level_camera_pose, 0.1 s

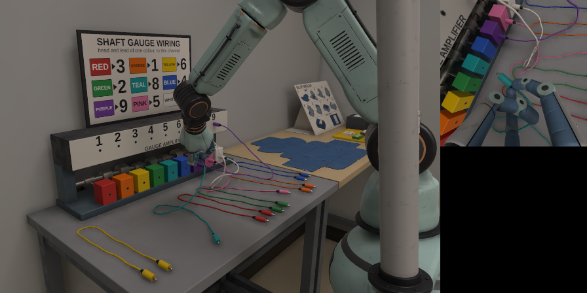R -63 314 976, 2 79 61, 65 46 -61, 14, tips 0 28 100, 9 0 143, -8 0 142. Base. Camera 1295, 0 27 96, 100 -1 0
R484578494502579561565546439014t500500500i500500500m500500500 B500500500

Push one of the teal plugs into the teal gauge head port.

R480590500491576564578545457000i487499493m513499493
